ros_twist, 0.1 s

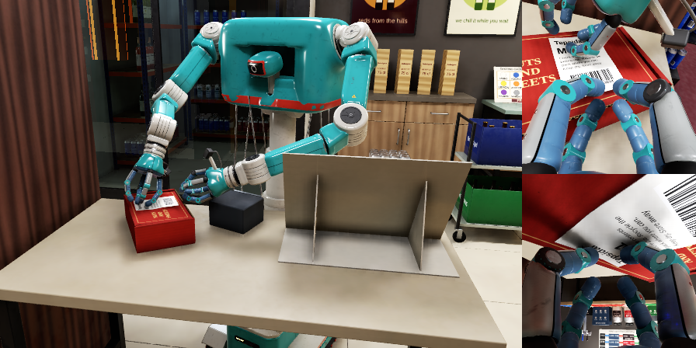R 632 -91 94, 56 9 -82, 46 79 40, 29, tips 0 -22 123, 23 0 124, 0 21 123, -21 0 123. L 528 -15 105, 40 -85 -34, -39 -49 78, 15, tips 0 14 123, 14 0 123, 0 -14 123, -14 0 123. Base. Camera 1400 772 535, -81 -50 -31, -53 85 1

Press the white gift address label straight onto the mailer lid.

right_twist: {linear: {x: -0.097, y: 0.072, z: 0.032}, angular: {x: 0.00, y: 0.00, z: 0.00}}
right_gripper: {position: 0.041}
right_thumb: {thumb_x: 0.000, thumb_y: 0.000, thumb_z: 0.000}
right_index: {index_x: -0.012, index_y: 0.000, index_z: -0.004}
right_middle: {middle_x: 0.000, middle_y: 0.000, middle_z: 0.000}
right_ring: {ring_x: 0.000, ring_y: 0.000, ring_z: 0.000}
left_twist: {linear: {x: 0.078, y: 0.102, z: 0.143}, angular: {x: 0.00, y: 0.00, z: 0.00}}
left_gripper: {position: 0.048}
left_thumb: {thumb_x: 0.000, thumb_y: 0.015, thumb_z: 0.001}
left_index: {index_x: 0.011, index_y: 0.000, index_z: -0.001}
left_middle: {middle_x: 0.000, middle_y: -0.012, middle_z: -0.001}
left_ring: {ring_x: -0.022, ring_y: 0.000, ring_z: -0.001}
cmd_vel: {linear: {x: 0.000, y: 0.000}, angular: {z: 0.00}}
